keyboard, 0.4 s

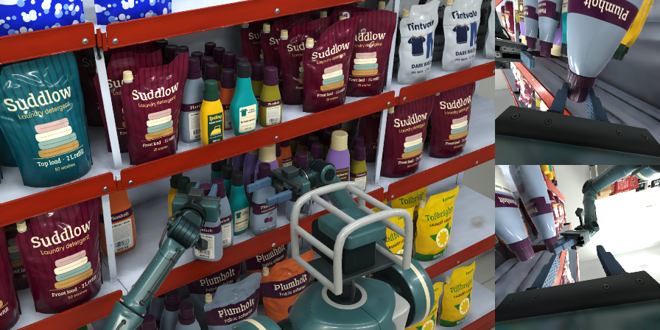R 37 867 1467, -80 -1 -60, 60 0 -80, 70. L -102 849 1464, 19 1 98, -98 1 19, 33. Base. Camera 2121, 0 47 88, 100 0 0

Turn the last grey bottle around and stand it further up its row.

L> d58 r1 s21 e29 x31
